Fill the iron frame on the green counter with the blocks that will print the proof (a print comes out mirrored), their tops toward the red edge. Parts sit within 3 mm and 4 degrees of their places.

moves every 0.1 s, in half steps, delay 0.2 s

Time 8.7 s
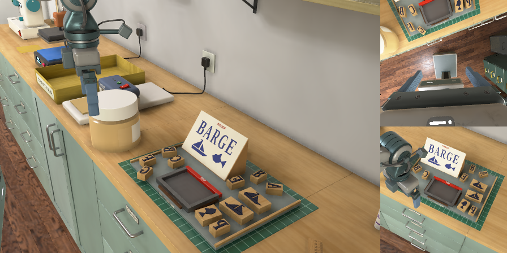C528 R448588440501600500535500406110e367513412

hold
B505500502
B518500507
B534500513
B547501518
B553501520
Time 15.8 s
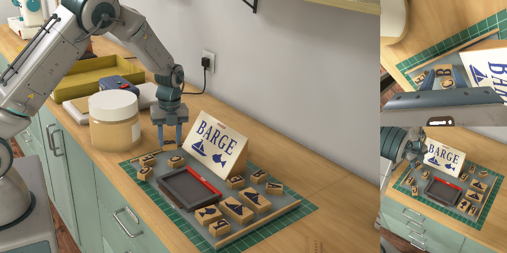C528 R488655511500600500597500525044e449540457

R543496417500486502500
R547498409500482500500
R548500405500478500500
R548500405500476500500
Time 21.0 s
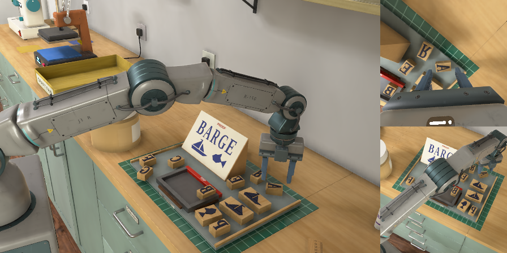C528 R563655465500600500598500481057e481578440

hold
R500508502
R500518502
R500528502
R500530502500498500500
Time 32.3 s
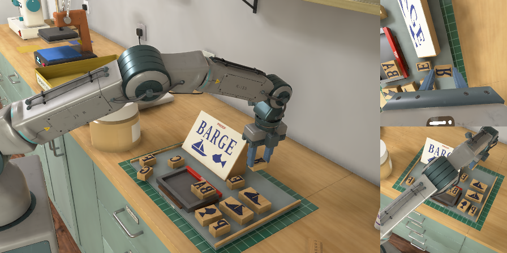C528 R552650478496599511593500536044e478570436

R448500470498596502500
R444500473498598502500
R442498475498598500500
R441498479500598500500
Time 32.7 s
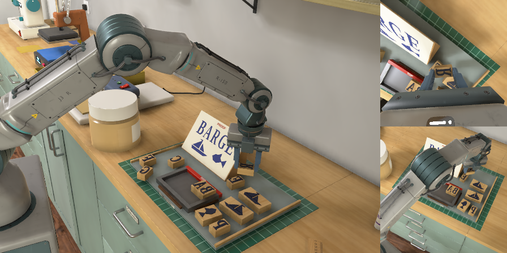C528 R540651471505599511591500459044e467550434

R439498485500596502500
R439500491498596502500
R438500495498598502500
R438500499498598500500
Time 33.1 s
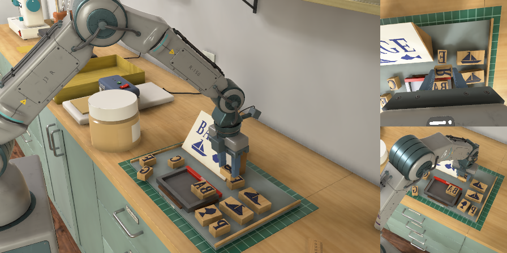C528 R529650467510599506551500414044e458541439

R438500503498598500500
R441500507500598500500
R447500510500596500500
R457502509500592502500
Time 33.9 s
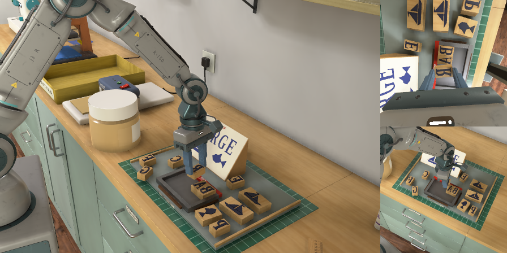C528 R507652470508599491425500434044e439535462

R500512498500508500500
hold
hold
hold
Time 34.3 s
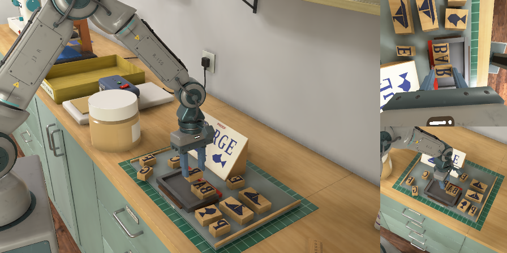C528 R507654470507599490418500442044e439536463

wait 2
R500502502
R500508502
R500516502
R500522500
R500524498
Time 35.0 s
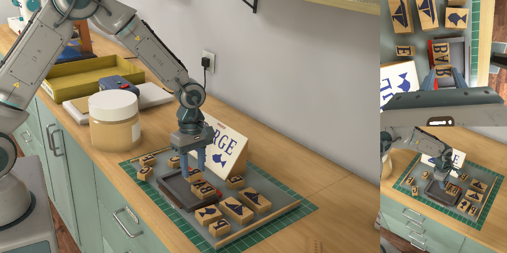C528 R507655470507599490418500442044e440537464

R500524498
R504518498
R506510500
R504504500
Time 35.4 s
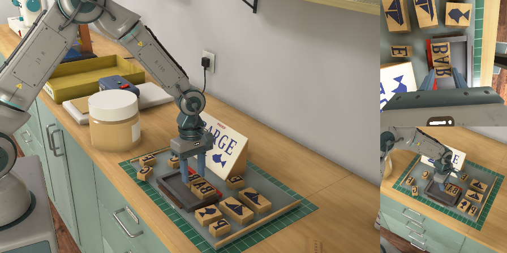C528 R507660470507599490418500442044e442539465

R500502500
hold
hold
R500502500500500500510
R500502500500500500509
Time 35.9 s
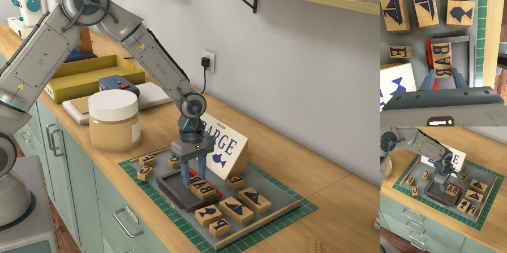C528 R508661470507599490418500442044e443540465

hold
hold
R500496500
R500488500
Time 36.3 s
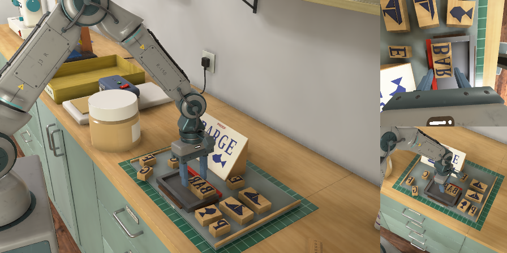C528 R508661470507599490418500442053e443540465

R498474500
R494460502500498500500
R479456506502492502504
R453466514504484504500
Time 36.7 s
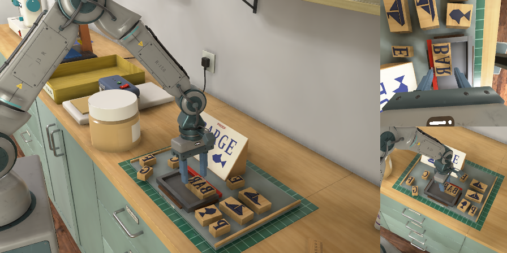C528 R507657470507599490419500442053e440537464

R426480524506472504500
R405492535506462506500
R395498536505456508500
R395502536507456509500
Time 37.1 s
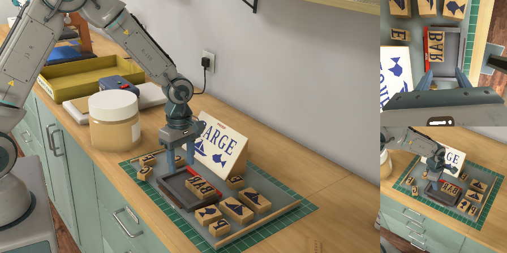C528 R496652474506600494428500430057e434532461

R407506531507464509500
R428514524504474506500
R457518517502484504500
R479516508
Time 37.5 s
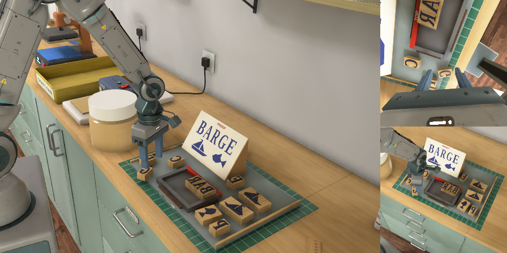C528 R474653482501600500453500412057e425526456

R494508502
hold
hold
hold
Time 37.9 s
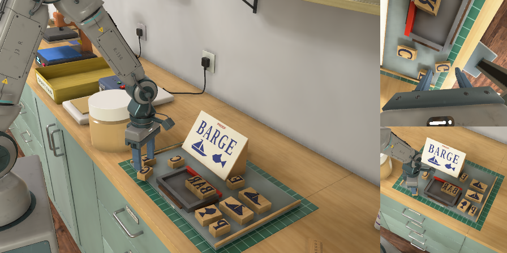C528 R471655483500600500455500411057e425526457

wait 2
R500510500
R500520500
R500528502
R500528502
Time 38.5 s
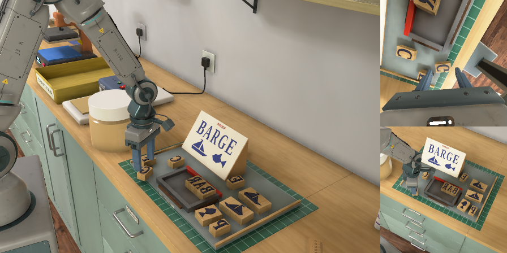C528 R471657483500600500455500411057e427527458

R500524500
R502518498
R500510498
R500504500
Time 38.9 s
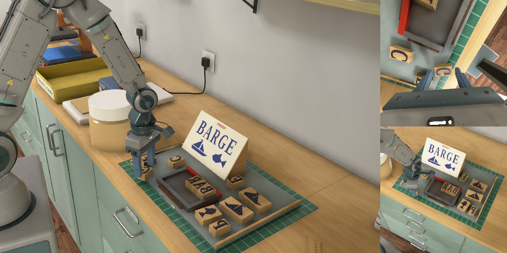C528 R471662483500600500455500411057e430530461

hold
R500500500500500500481
R500500500
hold
hold
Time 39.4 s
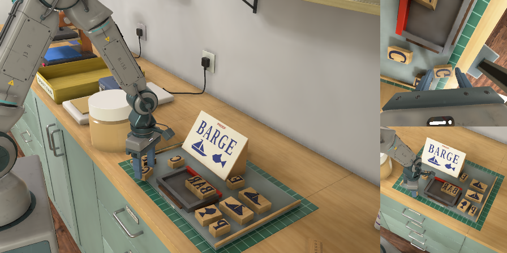C528 R471663483500600500455500411044e430530461

hold
R500500500500500500493
R500500500500500500504
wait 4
R500494500
R500484500
R500466500
R502450498500502500500
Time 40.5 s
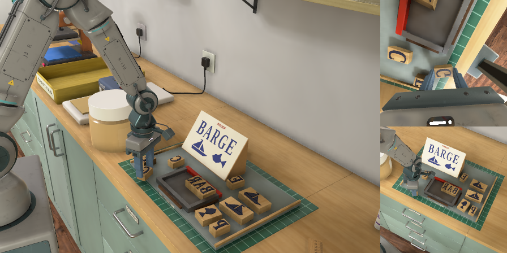C528 R471662483500600500455500411044e429529460

R516448495500508500500
R535458493500514500500
R565476487500526500500
R590490481500540500500
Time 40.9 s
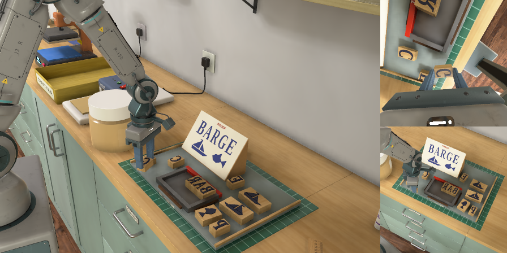C528 R472654483500600500453500412044e425526457

R602500476500548500500
R602506476500546500500
R584512481500536500500
R559518487500526500500
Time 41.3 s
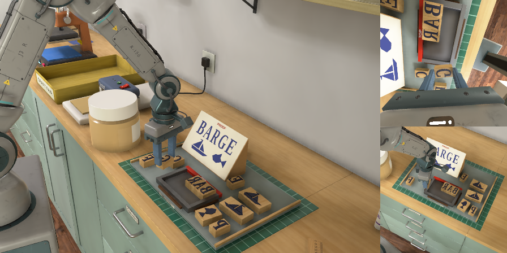C528 R492651478500600500429500430044e435531458

R531518492500514498500
R512512497
hold
hold
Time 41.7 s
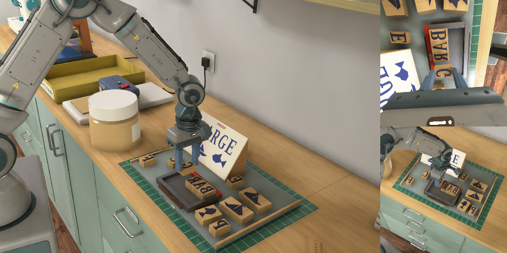C528 R502654476500600500418500442044e440535460

hold
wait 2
R500504500
R500510500
R500518500
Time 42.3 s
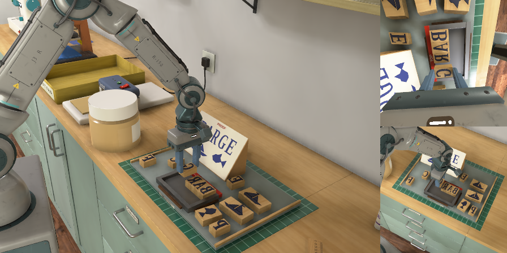C528 R503654476500600500419500442044e441535460

R502522498
R502524498
R502522498
R502516500
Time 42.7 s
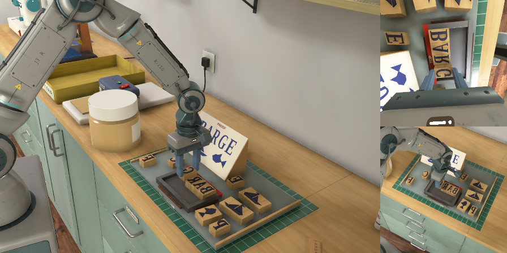C528 R503658476500600500419500442044e442537461

R504510500
R504506500
hold
R500502500
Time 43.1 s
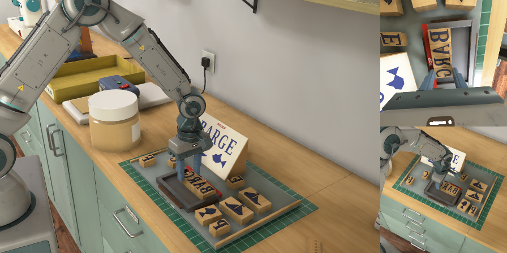C528 R504661476500600500419500442044e445539462

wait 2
R500502500500500500510
R500502500500500500509
hold
R500500500
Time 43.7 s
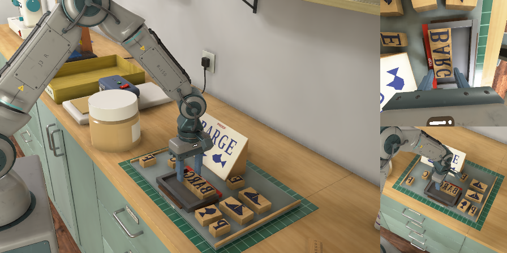C528 R504662476500600500419500442053e445539462

R500496500
R500492500
R500476500
R502458498
R515444493500502500504
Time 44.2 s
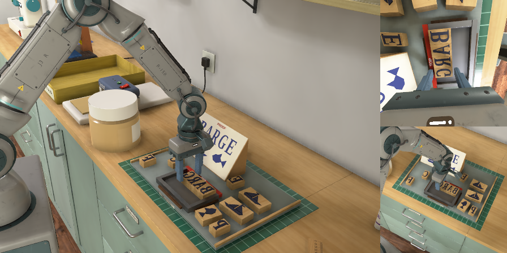C528 R504660476500600500419500442053e444538462

R533440485500504500500
R560452477500506500500
R586472475500508500500
R602496482500510500500
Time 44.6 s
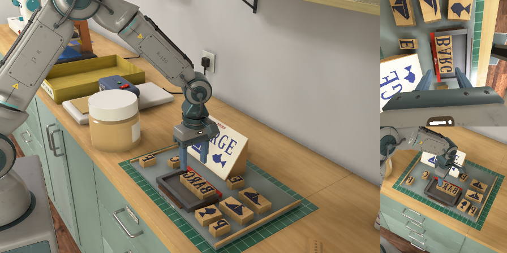C528 R508649474500600500418500443057e441535459

R607516496500510500500
R592530507500510500500
R569540512500508500500
R541536511
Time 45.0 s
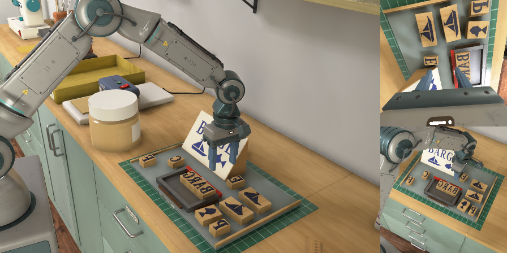C528 R531650471500600500413500450057e456548460

R518524505
R504510502
hold
R500500500
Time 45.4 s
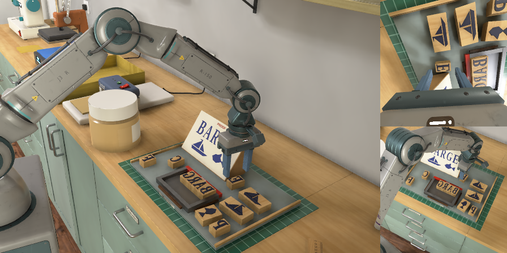C528 R537655473500600500412500452057e461554461

hold
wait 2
R500510500
R502518500
R502526500
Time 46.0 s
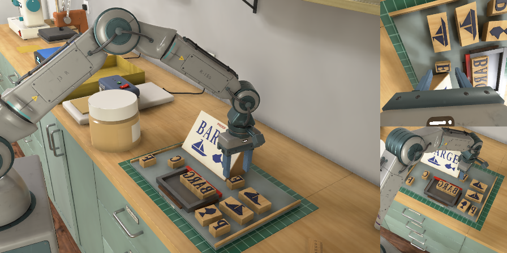C528 R537655473500600500413500452057e461554461

R502528500
R498526498
R498520498
R500510500
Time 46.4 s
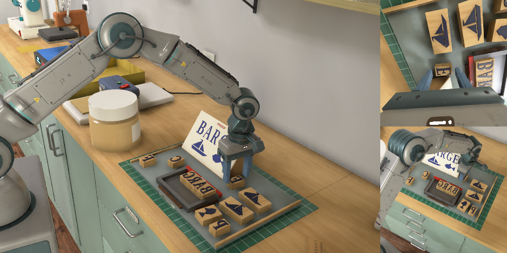C528 R537661473500600500413500452057e462557462

hold
hold
R500500500500500500481
hold
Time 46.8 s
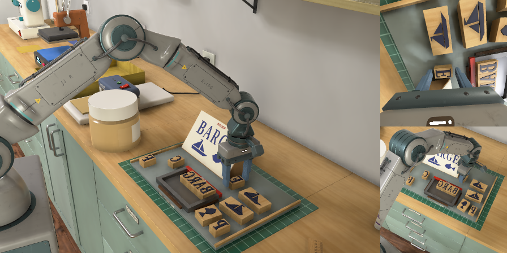C528 R537663473500600500413500452057e463558462

hold
hold
R500500500500500500493
R500500500500500500504
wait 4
R500494500
R500486500
R500468500
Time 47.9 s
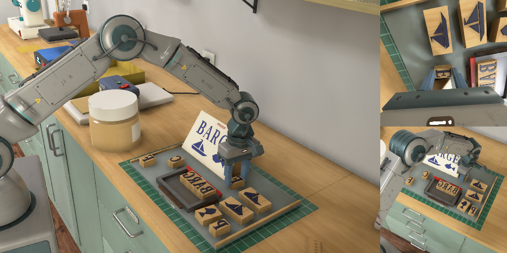C528 R537663473500600500413500452044e463558462

R498452500
R488448499500498500500
R472456496
R444472498500496500500
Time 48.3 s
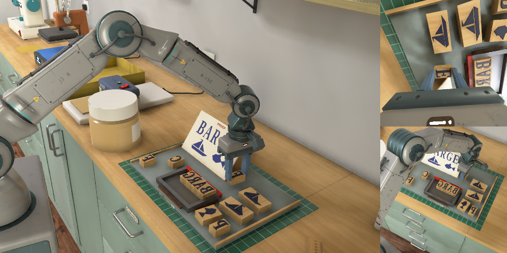C528 R537657473500600500413500452044e461555461

R418486501500494500500
R399496508500492500500
R394498518498490502500
R399502528498490502500
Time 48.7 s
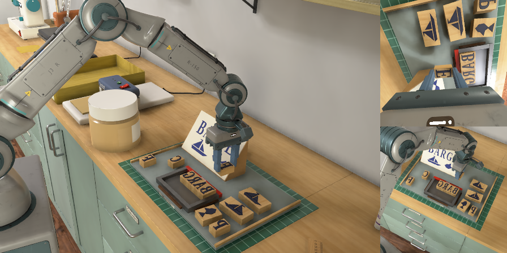C528 R526651473500600500414501449044e453545460

R409504535500492500500
R429512532500494500500
R452518524
R477518514
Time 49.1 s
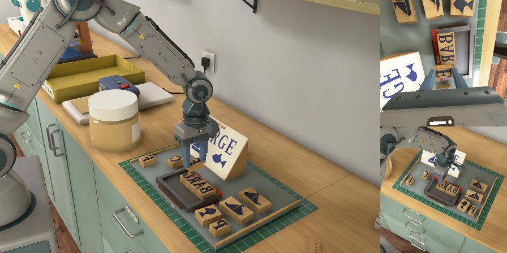C528 R505651478500600500418500443044e440536461

R492510505
R498504502
hold
hold
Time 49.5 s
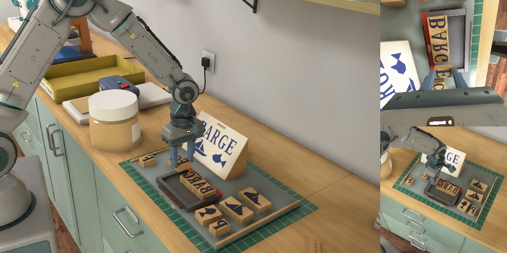C528 R499654481500600500418500442044e438535463

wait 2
R502502500
R502508502
R502512502
R502514500
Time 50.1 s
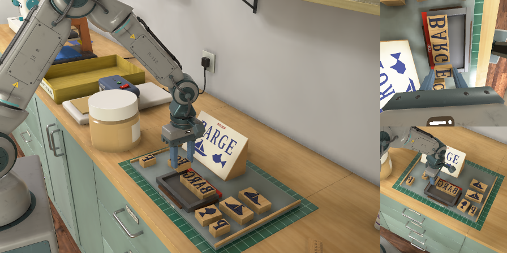C528 R499655482500600500418500442044e438536463

R502512496
R500512494
R500512496
R500510498
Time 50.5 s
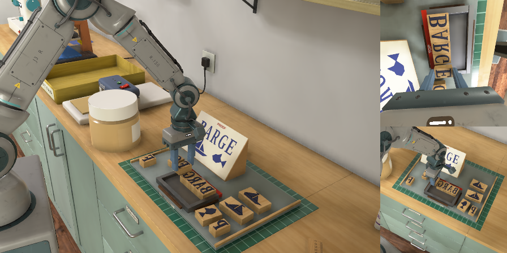C528 R499657482500600500418500442044e440537464

R502510500
R502512500
R502512502
R502508502
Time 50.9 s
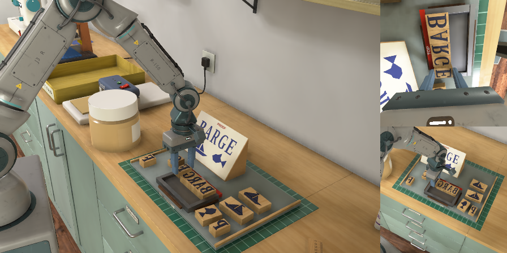C528 R499660481500600500418500442044e441538465

R502504502
R500502500
R500502500
hold
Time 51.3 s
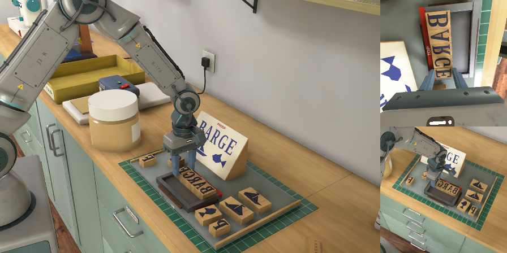C528 R500661482500600500418500442044e442539465

hold
R500500500500500500510
R500500500500500500509
hold
hold
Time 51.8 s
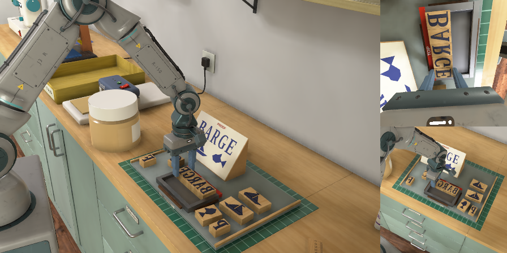C528 R500662482500600500418500442054e442539465

R500496500
R500490500
R500476498500498500500
R502460498
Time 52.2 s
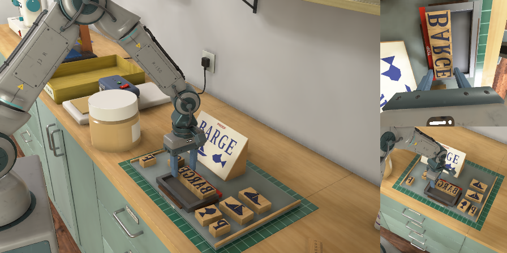C528 R500661482500600500418500442053e441539465

R509456489500488500540
R522462476500472500540
R538478457500452500527
R553490440502430500500
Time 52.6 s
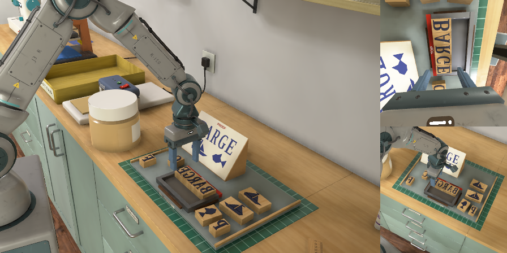C528 R502653479500600500425500434093e439535461

R562498429502414500500
R568500425502406500500
R568500423500402500500
R568500423500402500500
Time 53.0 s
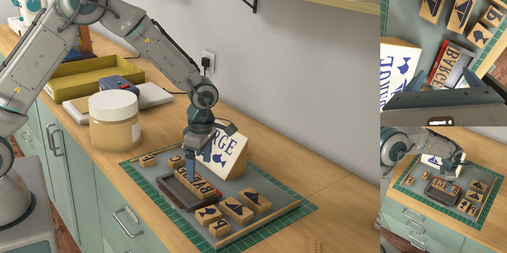C528 R512651467500600500465500406095e446536453

R566502425500406500500
R564504427502410500500
R553508438502426498500
R540516455500448498500
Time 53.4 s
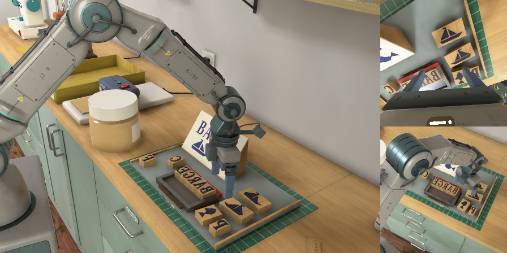C528 R528652449499600500540500408095e459541436

R522518476500468500500
R511514491500486500500
R502508496
hold
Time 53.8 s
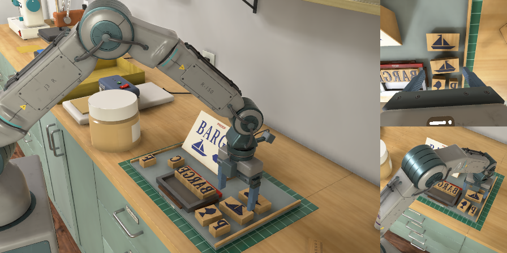C528 R534655443499600500563501422095e463545431

hold
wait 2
R500500500
hold
hold
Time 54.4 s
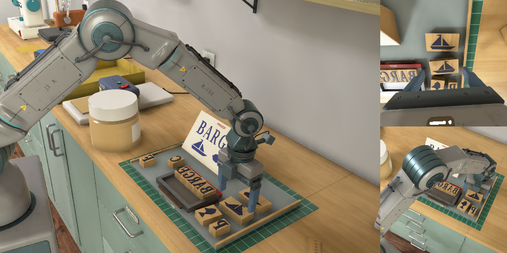C528 R534655443500600500563500422095e464546431

R502508498500498500500
R502518498
R502528500500498500500
R500530500
R500526500
R500518500
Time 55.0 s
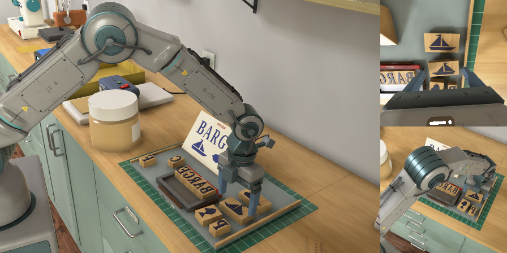C528 R534659443500600500564500423095e465547431

R500510500
hold
hold
R500500500500500500481
